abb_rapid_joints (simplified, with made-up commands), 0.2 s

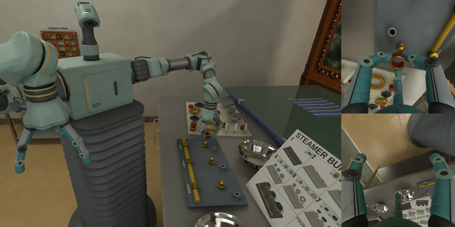R joints 107 56 -74 122 -120 141 108, 368 -264 317, 0 0 -100, 0 100 0, 142, tips 0 -82 147, 71 41 147, -71 41 147. L joints 109 76 -123 124 -121 91 -66, 360 393 88, -1 0 -100, 8 -100 -1, 32, tips 0 24 146, 21 -12 146, -22 -12 146. Torso joints 352. Base. Camera 853 -349 641, -64 62 -45, 69 72 2
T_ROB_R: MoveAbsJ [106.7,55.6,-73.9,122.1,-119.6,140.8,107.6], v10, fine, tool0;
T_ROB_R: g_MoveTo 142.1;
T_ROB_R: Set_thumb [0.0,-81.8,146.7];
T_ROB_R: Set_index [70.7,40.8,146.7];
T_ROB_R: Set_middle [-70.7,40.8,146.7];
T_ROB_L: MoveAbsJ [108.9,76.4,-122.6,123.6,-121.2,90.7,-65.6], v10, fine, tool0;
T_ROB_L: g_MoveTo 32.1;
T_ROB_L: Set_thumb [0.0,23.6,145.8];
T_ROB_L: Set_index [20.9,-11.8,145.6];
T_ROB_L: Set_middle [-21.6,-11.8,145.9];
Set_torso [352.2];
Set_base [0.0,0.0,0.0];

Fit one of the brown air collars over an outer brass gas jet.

T_ROB_R: MoveAbsJ [106.7,55.7,-73.8,122.1,-119.5,140.8,107.6], v10, fine, tool0;
T_ROB_L: MoveAbsJ [107.1,73.4,-121.5,122.8,-120.2,88.8,-61.3], v80, fine, tool0;
T_ROB_L: g_MoveTo 17.1;
T_ROB_L: Set_thumb [0.0,12.5,141.5];
T_ROB_L: Set_index [6.2,-3.9,138.6];
T_ROB_L: Set_middle [-7.1,-3.6,139.4];
Set_base [0.1,-0.2,0.0];
